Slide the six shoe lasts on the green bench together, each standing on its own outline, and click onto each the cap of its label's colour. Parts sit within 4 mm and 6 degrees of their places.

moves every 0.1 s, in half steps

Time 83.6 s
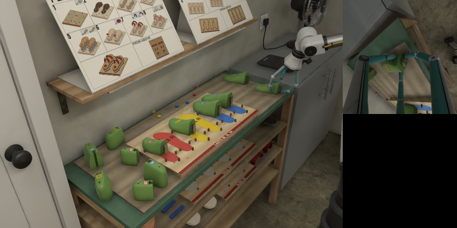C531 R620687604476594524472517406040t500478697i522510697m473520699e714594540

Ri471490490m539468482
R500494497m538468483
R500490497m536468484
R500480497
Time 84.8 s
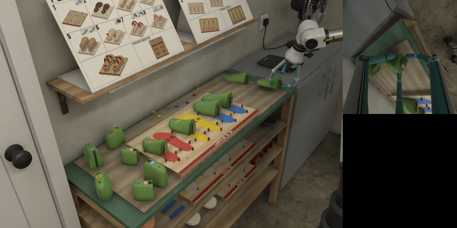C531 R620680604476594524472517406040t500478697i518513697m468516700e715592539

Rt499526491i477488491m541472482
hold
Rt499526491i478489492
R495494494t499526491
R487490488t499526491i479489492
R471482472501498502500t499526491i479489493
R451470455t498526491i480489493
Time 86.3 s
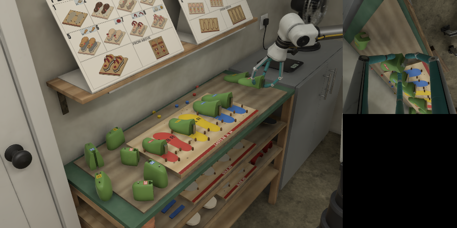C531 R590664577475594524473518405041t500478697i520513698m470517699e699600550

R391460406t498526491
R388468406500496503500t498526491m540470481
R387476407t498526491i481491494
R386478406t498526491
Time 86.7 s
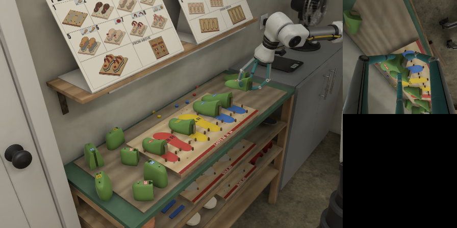C531 R572659563474594524475517405041t500478697i520513698m470517699e681605558

R384480407501498502500t498526491i481492494e364522529
R383482405501496502500t498526491
R384482407t498526491
R386482406501496504500t498526491
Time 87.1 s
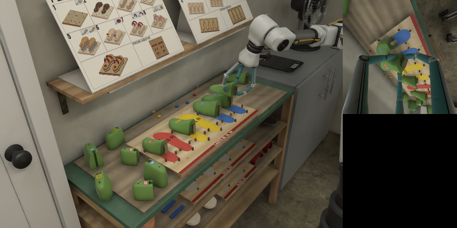C531 R554657548473593524477517404041t500478697i519513698m470517699e657609562

R386482406t498526491m540469480
R386482406t498526491
R383482405503496503500t498526491
R383482405t498526491
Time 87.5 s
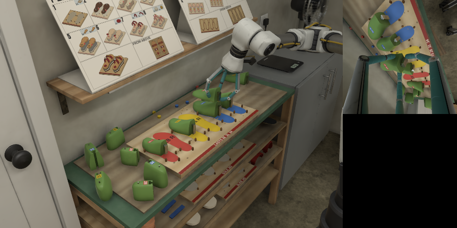C531 R535654533472593524477517404041t500478697i519513698m469517699e632610559

R387490407503496503500t498526491
R389500410t498526491i482492495
R395522416500496503500t498526491
R400548422t498526491m540469480e405518450
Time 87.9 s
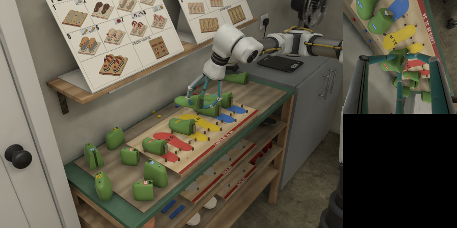C531 R517655519471593524479518404041t500478697i519514698m469517699e611611552

R405568431500496503500t498526491
R411584436t498526491
R424586444500496503500t498526491
R438580455t498526491
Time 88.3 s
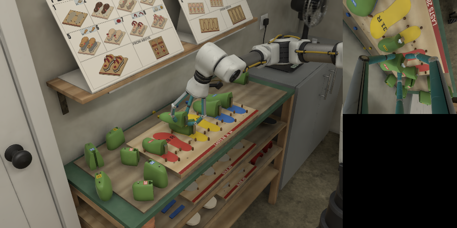C531 R502667509470593523481518403041t500478697i519514698m469517699e598616543

R457564468t498526491
R475544480t498526491
R488524489t498526491
Rt498526491
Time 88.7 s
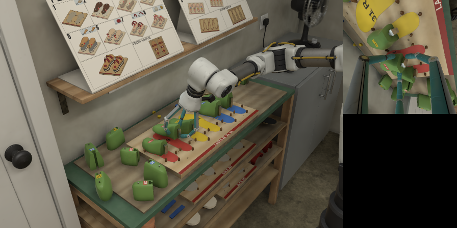C531 R497676505469593523481517403041t500478697i519514698m469517699e594620539

R500502497t498526491
Rt498526491
R500498497t498526491
Rt498526491
Rt498526491
Rt498526491
Rt498526491
R500496497502500499500t498526491
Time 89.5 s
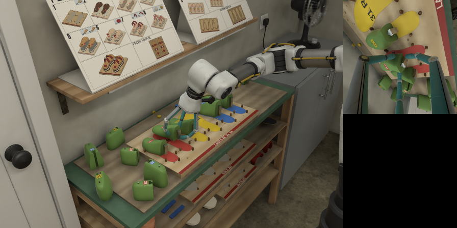C531 R496677505469592522482517403041t500478697i519514698m469517699e594621539

Rt498526491
Rt498526491
Rt498526491i483492495
R502500499499500498500t498526491
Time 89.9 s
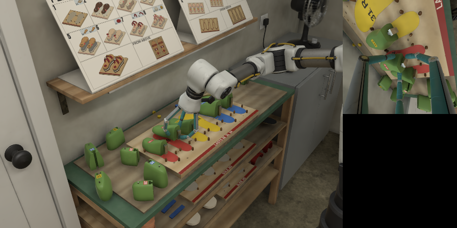C531 R496677505470593523482518403041t500478697i519514698m469517699e594620539

R502504499t498526491
R502510499499500496500t498526491
R502518499499500496500t498526491
R500520497499500496500t498526491
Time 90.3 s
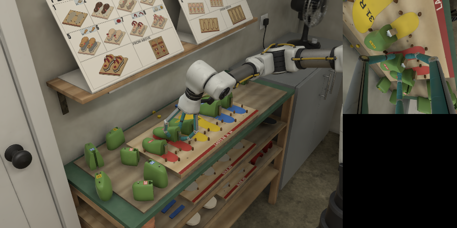C531 R497679505472593522482517403041t500478697i520514698m469517699e594621538

R500522497t498526491
R500516497t498526491
R500510497t499520494i487494497m532476487
R500504497500500500500t500507498i495498499m511491497
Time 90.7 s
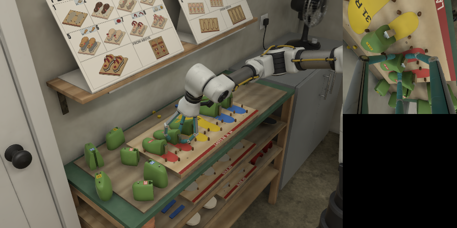C531 R497682505473594521482517403041t500478697i520514698m469517699e594622538

Rt500499500i501500500m499500500
Rt500499500i501501500m499500500
Rt500498500i502501500m499500500
Rt500498500i502501500m499500500
Rt500492501i506503500m496502500
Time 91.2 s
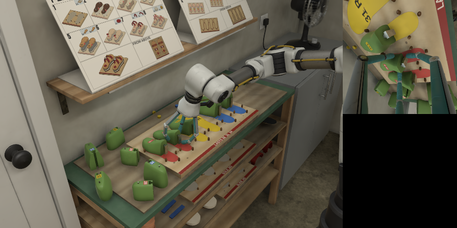C531 R497682505473594521482517403048t500474698i522515699m466519700e594622538

Rt500486501i511505500m492505499
Ri511505501m494504500
Rt500493501m498502500
Rt500497501i504501501m502499500
Ri504501501m504498500
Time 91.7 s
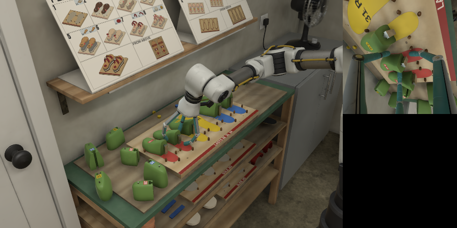C531 R497682505473594521482517403068t500460699i532519699m461522700e594622538

Ri505501501m504498500
R500500497i506502501
hold
Ri506502501
Ri507503501
hold
Ri508503501
R500498497i508503501
R502494496i508503501
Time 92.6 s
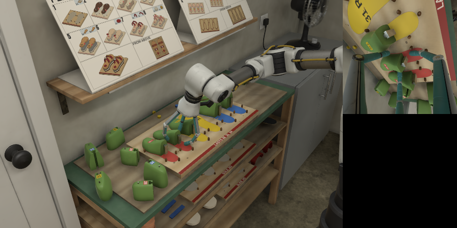C531 R497682505473594521482517403067t500460699i534519699m464520700e594622538

R505482493i508503501
R511464491i507503501
R515440495i503502500
R519418507500502500500i496499499
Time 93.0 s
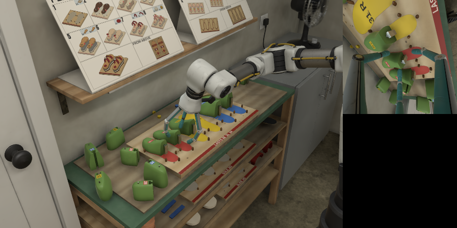C531 R498676504473594521482517403072t500460699i541522700m464520700e594621539

R522406529t500496500i498500499m497502500
R525404555500504500500i498500500
R535416578502504499500
R548436596502506499500
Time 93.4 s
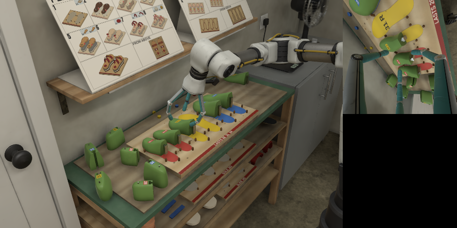C531 R503662514473594522480517403075t500456699i538522700m462522700e598614544

R563458604
R576478611e600484556
R586490613500502500500
R590496612
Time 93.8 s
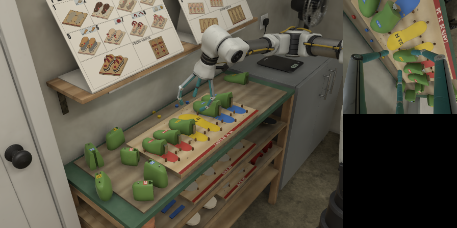C531 R514658532473594523478517404075t500456699i538522700m462522700e612611553

R592500614500504500500
R592500614
R592500614
R592498614
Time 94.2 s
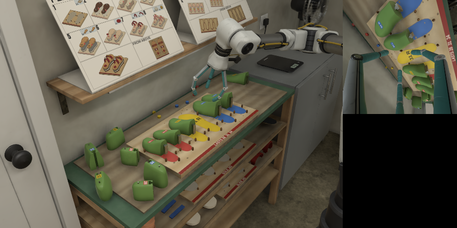C531 R529658551474594523477517404075t500456699i538522700m462522700e631610559

R592498614502502499500
R592498614
R592500614500504500500
R592498614e605480503
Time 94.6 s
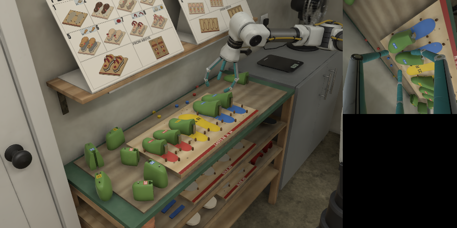C531 R542659567474594523476517404075t500456699i538522700m462522700e649609561

R592500614
R592498614502502499500
R592502614502502499500
R592504614502504499500
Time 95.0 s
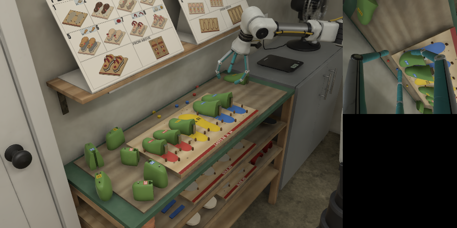C531 R558659589474594523475517405075t500456699i538522700m462522700e665606561

R593512612
R590520612
R591528609500504500500
R588532609
